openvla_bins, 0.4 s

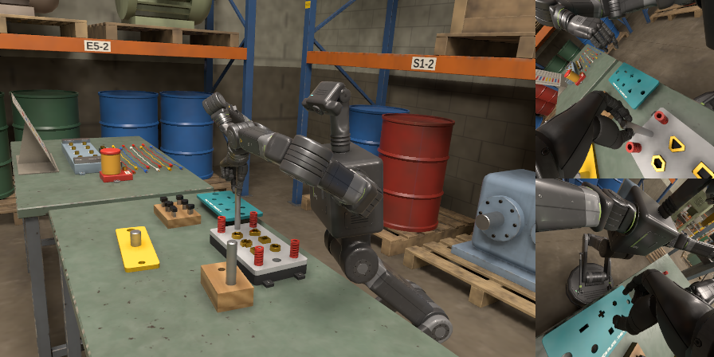R -112 -74 1660, -5 96 27, 85 19 -50, 27, tips 15 17 124, 16 76 126, 6 43 74, -10 40 66, -21 39 60. L -93 36 1385, -5 96 27, 25 28 -93, 9, tips 14 -34 124, 23 -58 125, 5 -58 125, -10 -43 56, -22 -42 51. Base. Camera 589, 5 -96 -27

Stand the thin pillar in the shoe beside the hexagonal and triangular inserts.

128 128 128 128 128 128 73 128 128 128 128 128 128 128 128 128 128 128 128 128 128 128 128 136 130 128 128 128 0 128 128 128 128 128 128 128 128 128 128 128 128 128 128 128 128 128 128
